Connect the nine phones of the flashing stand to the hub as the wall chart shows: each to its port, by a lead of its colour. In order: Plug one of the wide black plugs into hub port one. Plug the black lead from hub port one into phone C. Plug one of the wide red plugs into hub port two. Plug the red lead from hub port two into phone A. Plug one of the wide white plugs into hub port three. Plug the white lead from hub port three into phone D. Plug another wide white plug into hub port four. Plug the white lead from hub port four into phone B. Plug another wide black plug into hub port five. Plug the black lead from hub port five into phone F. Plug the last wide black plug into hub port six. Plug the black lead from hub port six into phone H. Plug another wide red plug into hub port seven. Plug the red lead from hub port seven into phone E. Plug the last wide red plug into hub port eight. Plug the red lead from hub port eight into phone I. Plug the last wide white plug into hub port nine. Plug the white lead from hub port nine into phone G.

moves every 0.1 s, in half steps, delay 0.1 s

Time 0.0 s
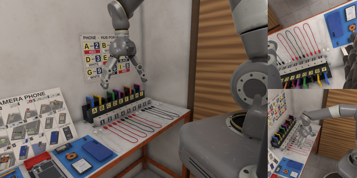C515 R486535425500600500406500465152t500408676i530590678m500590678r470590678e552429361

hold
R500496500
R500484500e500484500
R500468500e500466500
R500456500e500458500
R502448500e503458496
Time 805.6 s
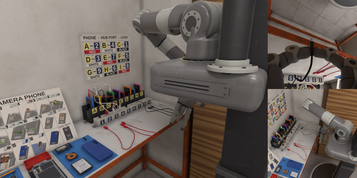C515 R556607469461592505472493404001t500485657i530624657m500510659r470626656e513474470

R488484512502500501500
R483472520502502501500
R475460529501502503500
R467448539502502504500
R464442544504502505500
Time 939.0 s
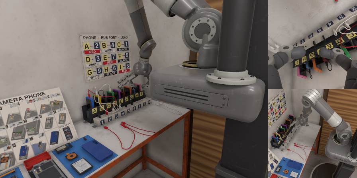C515 R503566502481594528402484490027t500474658i530625656m500524660r470625657e495425424

R459508491499528521500
R457506493498530522500
R457506490496534523500
R458504489496536523500
R458504489496538523500
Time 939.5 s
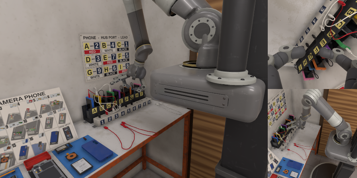C515 R491567500472590533409464520027t500474658i530625656m500524660r470625657e496424424

R459504487494540525500
R462504486493540526500
R467504485492542525500
R469504481490544524500
R470504480490544524500e504494498
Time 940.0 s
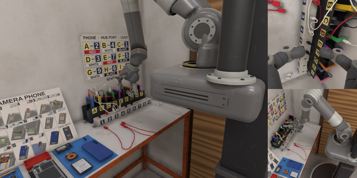C515 R480568497466585540436448556027t500474658i530625656m500524660r470625657e496423423

R476504478490544524500e507494500
R478506478488544523500e505496499
R480506474487546522500e504496498
R484506472485546521500e503494495
R488508469486544520500e503496495
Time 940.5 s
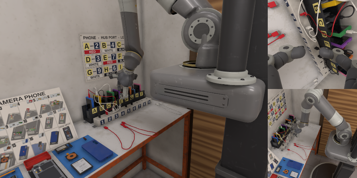C515 R474570490466583545480447582027t500474658i530625656m500524660r470625657e497421422

R490508466486544520500e504496498
R495508466486544520500e504494498
R496508465485544517500e504496498
R497510463485542517500e505496496
R499510462486540515500e504496498
